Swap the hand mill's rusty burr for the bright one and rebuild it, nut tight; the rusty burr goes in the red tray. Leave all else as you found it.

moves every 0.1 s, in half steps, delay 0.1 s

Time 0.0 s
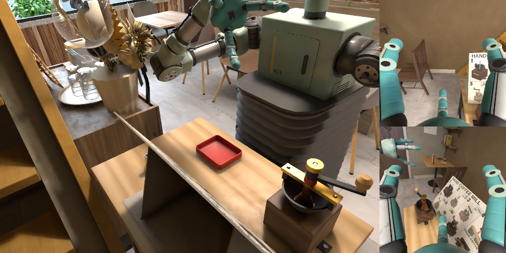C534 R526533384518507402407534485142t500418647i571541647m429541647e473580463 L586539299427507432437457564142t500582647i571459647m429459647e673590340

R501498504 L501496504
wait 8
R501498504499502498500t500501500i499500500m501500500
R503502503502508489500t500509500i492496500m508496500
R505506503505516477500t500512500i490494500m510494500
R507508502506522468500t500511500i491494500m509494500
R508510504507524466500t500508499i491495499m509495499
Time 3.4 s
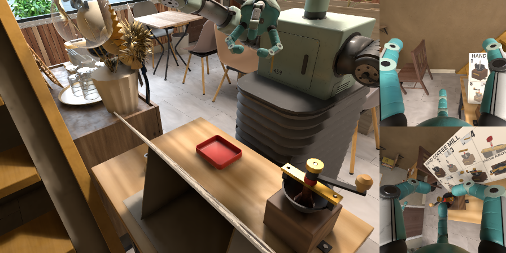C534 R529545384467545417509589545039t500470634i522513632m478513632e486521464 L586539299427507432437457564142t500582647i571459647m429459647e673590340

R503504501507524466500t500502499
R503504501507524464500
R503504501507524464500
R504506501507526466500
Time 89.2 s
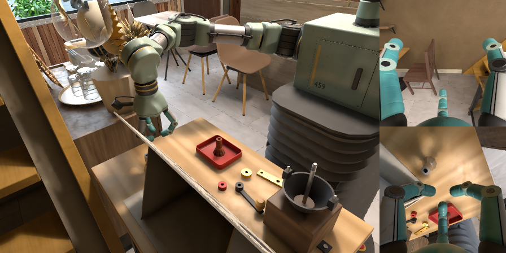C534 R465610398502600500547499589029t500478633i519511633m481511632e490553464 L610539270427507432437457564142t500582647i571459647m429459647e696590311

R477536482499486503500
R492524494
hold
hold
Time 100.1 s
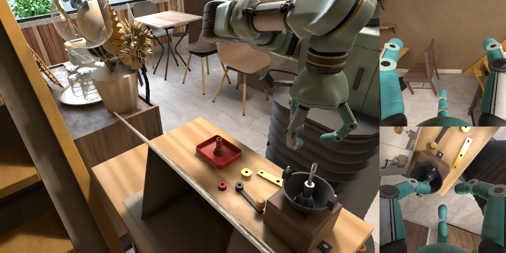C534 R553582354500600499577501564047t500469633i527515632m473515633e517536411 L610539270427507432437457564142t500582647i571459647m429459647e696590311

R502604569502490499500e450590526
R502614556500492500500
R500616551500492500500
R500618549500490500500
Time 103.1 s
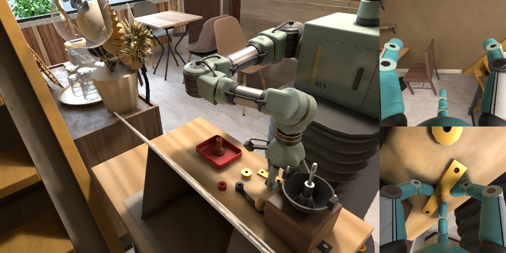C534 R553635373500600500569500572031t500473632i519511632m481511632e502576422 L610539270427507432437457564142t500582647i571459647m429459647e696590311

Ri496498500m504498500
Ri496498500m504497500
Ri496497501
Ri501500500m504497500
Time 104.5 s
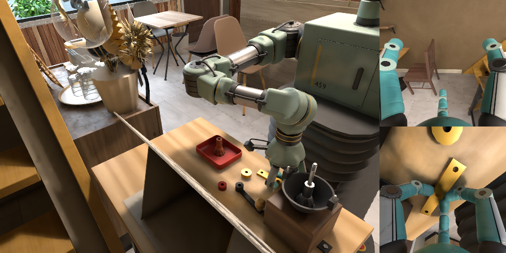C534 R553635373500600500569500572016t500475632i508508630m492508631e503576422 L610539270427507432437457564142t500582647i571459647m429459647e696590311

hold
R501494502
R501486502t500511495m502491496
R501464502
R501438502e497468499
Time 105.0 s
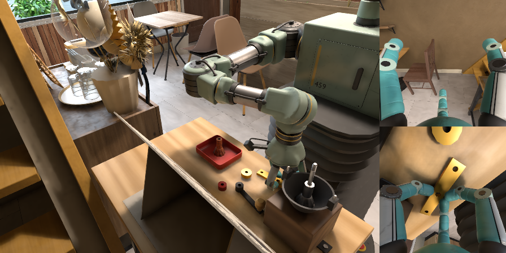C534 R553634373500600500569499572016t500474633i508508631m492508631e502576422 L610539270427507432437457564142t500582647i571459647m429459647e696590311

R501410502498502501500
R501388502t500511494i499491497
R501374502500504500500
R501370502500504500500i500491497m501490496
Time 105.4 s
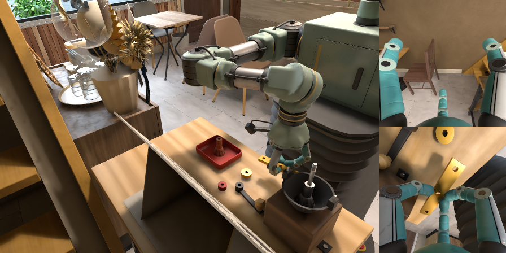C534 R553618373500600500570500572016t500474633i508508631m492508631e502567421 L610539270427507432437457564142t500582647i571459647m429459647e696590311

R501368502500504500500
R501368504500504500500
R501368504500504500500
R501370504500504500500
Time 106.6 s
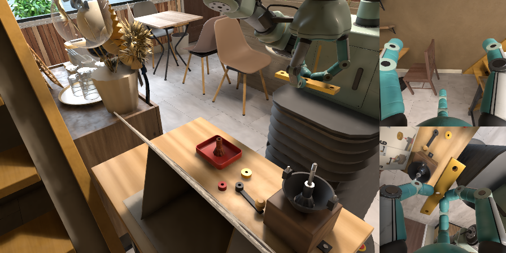C534 R554555362501600500576499565016t500474633i508507631m492508631e519519421 L610539270427507432437457564142t500582647i571459647m429459647e696590311

R510528391498506501500
R506564411498506501500
R504594442498506501500
R501614470e476588460
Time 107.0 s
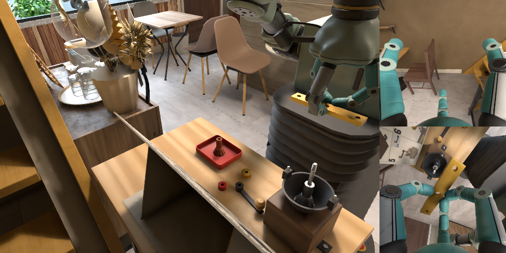C534 R556561343501600501578499563016t500474633i508507631m492508631e532520408 L610539269427507432437456564142t500582647i571459647m429459647e696590311

R501612491498504501500
R502594499498504501500
R503562503t500512493
R503530503
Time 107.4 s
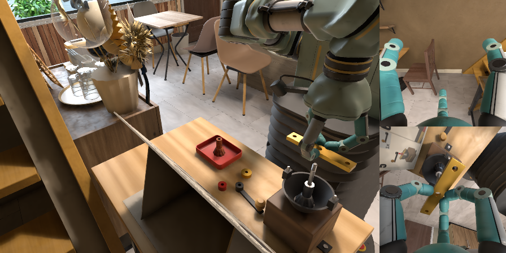C534 R556580340501600500580499561016t500474633i508507631m492508631e527534403 L610539270427507432437457564142t500582647i571459647m429459647e696590311

hold
hold
hold
R499504503503500495500
R496512499507500489500
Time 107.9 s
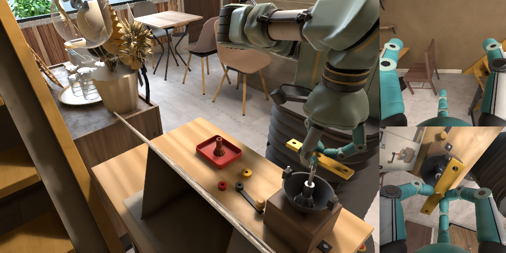C534 R556583340501600500580500560016t500474633i508507631m492508631e526537402 L610539270427507432437457564142t500582647i571459647m429459647e696590311

R497516499
R498514501
R501508504
hold
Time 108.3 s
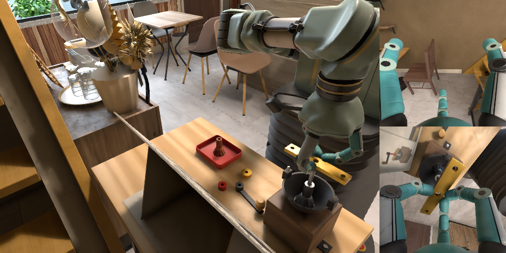C534 R556586339505600503580494560016t500474633i508507631m492508631e525540402 L610539270427507432437457564142t500582647i571459647m429459647e696590311

hold
hold
R501520502
R501540502
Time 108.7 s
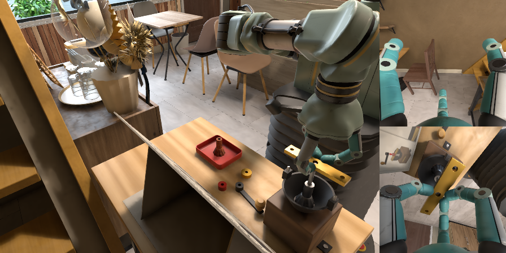C534 R556587340505600503580494560016t500474633i508507631m492508631e525540402 L610539270427507432437457564142t500582647i571459647m429459647e696590311

R501550504
R499542504
R499532504
R501522504
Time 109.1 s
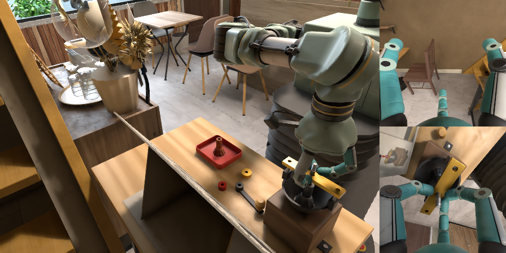C534 R556595339505600503579494560016t500474633i508507631m492508631e523546401 L610539270427507432437457564142t500582647i571459647m429459647e696590311

R501512504
hold
hold
hold
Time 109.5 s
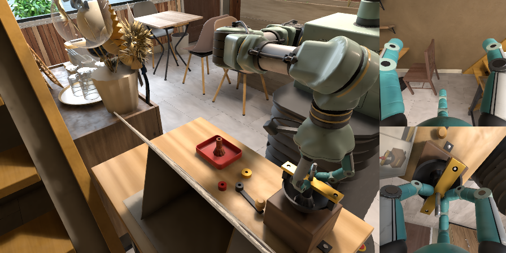C534 R556598339505600503580494560016t500474633i508507631m492508631e523548401 L610539270427507432437457564142t500582647i571459647m429459647e696590311

R501500504
R501504504
hold
hold
R501498502
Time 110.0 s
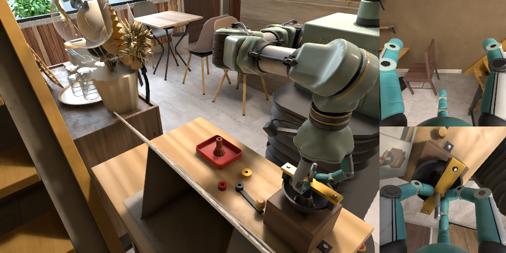C534 R556599340505600503580494560016t500474633i508507631m492508631e522549401 L610539270427507432437457564142t500582647i571459647m429459647e696590311

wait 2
Rt500509495i499496499m502496498
Rt500503498i500498499m500498499
Rt500499501i501500500m499500500
Rt500497504i502501500m498501500
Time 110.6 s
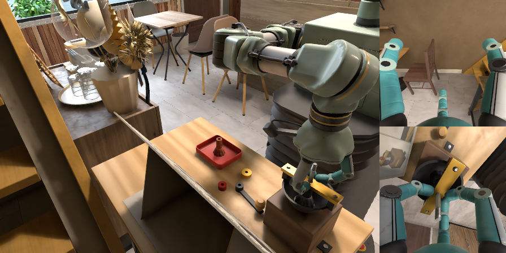C534 R556599339505600503580494560016t500474632i508508631m492508632e522549401 L610539270427507432437457564142t500582647i571459647m429459647e696590311

Rt500497505i503501500m496501500
R499498504t500496506i504502500m495502500
Rt500491508i514506501m486506501
Rt500494503i515507501m485507501
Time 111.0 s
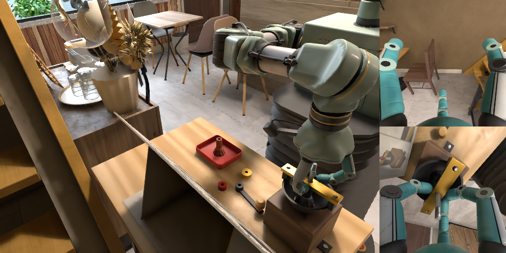C534 R556599339505600503579494560023t500470638i511509631m489509631e522549401 L610539270427507432437457564142t500582647i571459647m429459647e696590311

Rt500496499i513505501m487505501
Rt500501494
Rt500503493
Rt500504493
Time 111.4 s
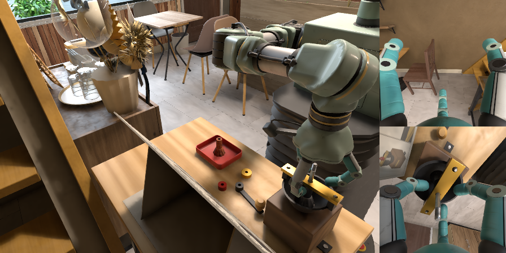C534 R556599340505600503579494560047t500465639i525515632m474515632e522549401 L610539270427507432437457564142t500582647i571459647m429459647e696590311

R501494504t500503496i501500500
R501470504499502503500
R501444504497502505500
R503424503494500506500
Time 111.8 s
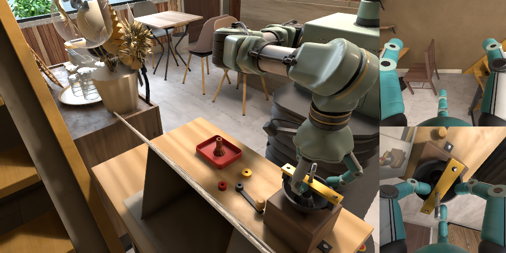C534 R556598340505600503580494560046t500469633i526515633m473515633e522548401 L610539270427507432437457564142t500582647i571459647m429459647e696590311

R501418504494500508500
R489424512496510506500
R472436522499520503500
R448466539500526500500
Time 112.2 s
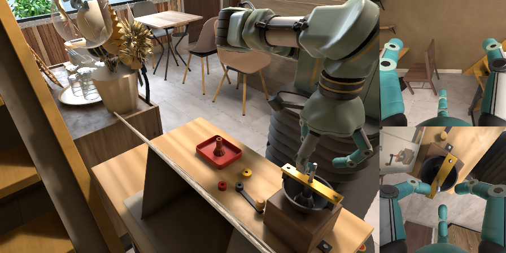C534 R555584340501600500581500559046t500469633i527515633m473515633e525538403 L610539270427507432437457564142t500582647i571459647m429459647e696590311

R433492550500526500500e448508545
R433518550500528500500
R443532545500530500500
R446550541500534500500
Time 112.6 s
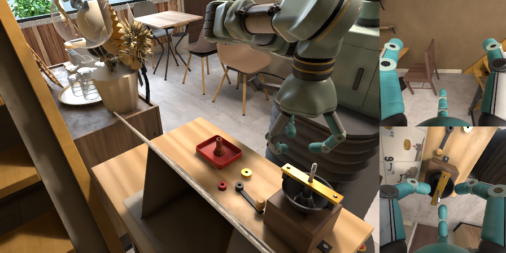C534 R545582347501600500589500545046t500469633i527515633m473515633e517537411 L610539270427507432437457564142t500582647i571459647m429459647e696590311

R441566545500536500500
R433578550500538500500
R429582553500538500500
R427584554500540500500
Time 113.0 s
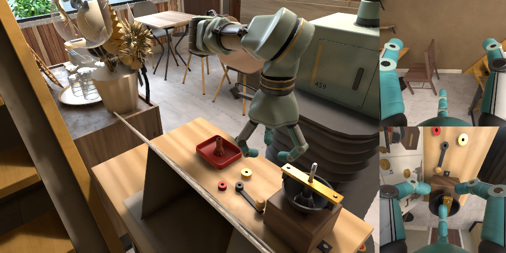C534 R534593355501600499597500524046t500469633i527515633m473515633e507546419 L610539270427507432437457564142t500582647i571459647m429459647e696590311

R429582552501540502500
R438574546501538502500
R446564541500536500500
R457560534500532500500
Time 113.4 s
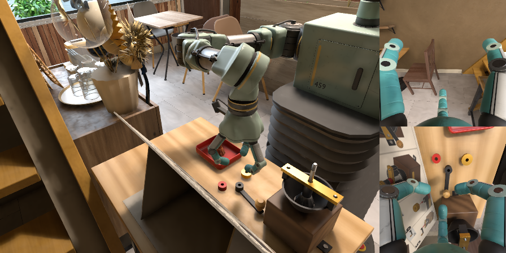C534 R521608363500600499600500500046t500469633i527515633m473515633e498558430 L610539270427507432437457564142t500582647i571459647m429459647e696590311

R463562529500528500500
R475564521500522500500
R484560514500516500500
R494540506500510500500
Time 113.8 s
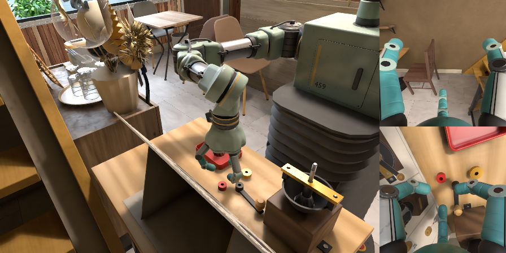C534 R514619369500600500598500482046t500469633i527515633m473515633e495567436 L610539270427507432437457564142t500582647i571459647m429459647e696590311

hold
hold
hold
R501518504t500503500i496498500m504498500e502524499
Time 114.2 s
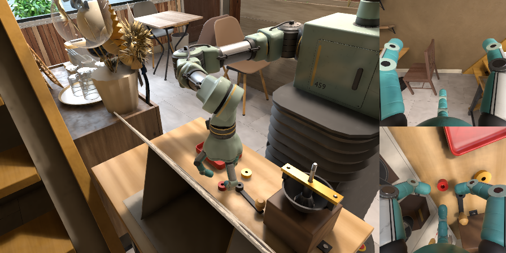C534 R513625369500600500597500477046t500469633i527515633m473515633e494571437 L610539270427507432437457564142t500582647i571459647m429459647e696590311

R501536504
R501546504t500503500i496498500m504497500
R499538503t500505500i497498500m503498500
R501528502t500503499i498499499m502498499
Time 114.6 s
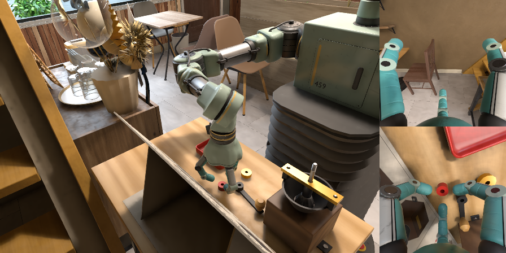C534 R514630369500600500597500477039t500472633i523514633m477514633e495575437 L610539270427507432437457564142t500582647i571459647m429459647e696590311

R501518502t500503500i499499500m501499500
R501510502t500501499i496498498m504498498
Rt500501500i499500500m500500501
Rt500502499i496498498m504498498
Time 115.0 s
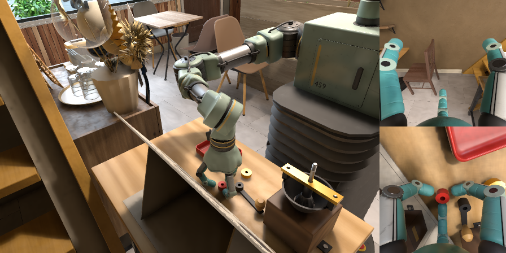C534 R513634369500600500597500477033t500475632i521512632m479512632e495578437 L610539270427507432437457564142t500582647i571459647m429459647e696590311

Rt500500501i501501501m499501501
hold
Rt500503501i498499501m502499501
Rt500505501i497498501m504498501
Rt500505500
Rt500505500i496497500m504497500
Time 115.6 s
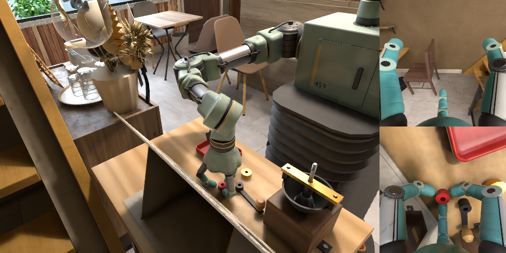C534 R513634369500600500597500477027t500479633i518511632m482511633e495578437 L610539270427507432437457564142t500582647i571459647m429459647e696590311

Rt500504500i496497500m505497500
Ri496497500
Rt500500498i498499498m503498498
Rt500503496i493496495m507496494
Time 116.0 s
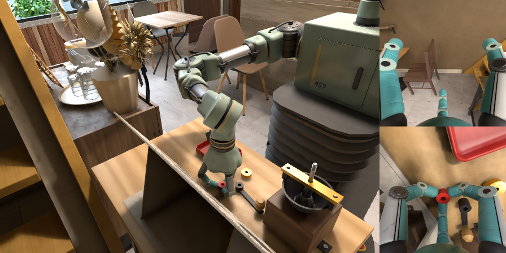C534 R513634369500600500597500477020t500482634i516509634m485509634e495578437 L610539270427507432437457564142t500582647i571459647m429459647e696590311

Rt500507494i490494492m510494491
Ri490495493
R501496504m510495494
R501488504t500507497
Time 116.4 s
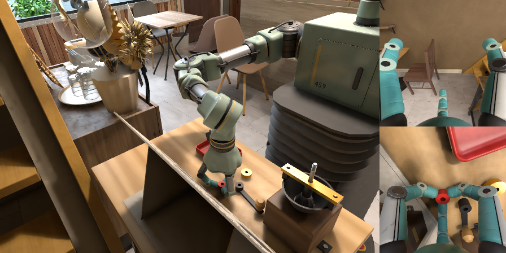C534 R513634369500600500597500477018t500482631i515508632m486508632e495578437 L610539270427507432437457564142t500582647i571459647m429459647e696590311

R501474502
R503446501500498500500
R504422499500494500500
R514408491500486500500
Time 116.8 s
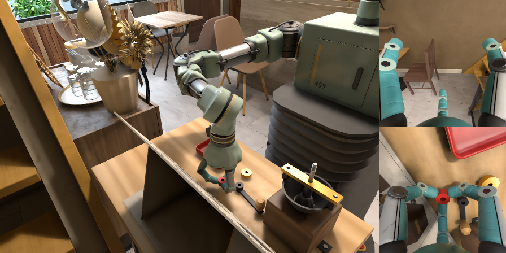C534 R514629369500600500598500478018t500483632i515508632m486508632e495576437 L610539270427507432437457564142t500582647i571459647m429459647e696590311

R526406483500478500500
R538416476500470500500
R545424470500466500500
R553422463500462500500
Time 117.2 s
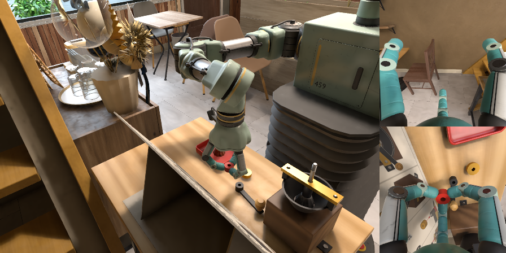C534 R518613365500600500600500492018t500483632i515508632m486508632e496564433 L610539270427507432437457564142t500582647i571459647m429459647e696590311

R563412455500460500500
R570402451500458500500
R573400448500458500500
R571400448500460500500
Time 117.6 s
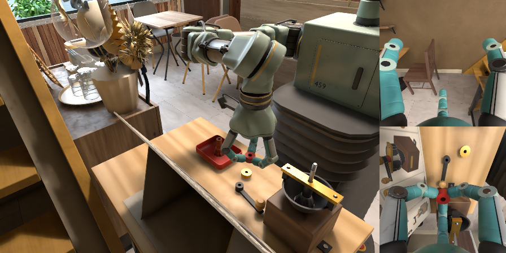C534 R529598357500600500599500517018t500483632i515508632m486508632e503552423 L610539270427507432437457564142t500582647i571459647m429459647e696590311

R568406452500462500500
R560422459497464499500
R555440462497464499500
R562460458499466498500
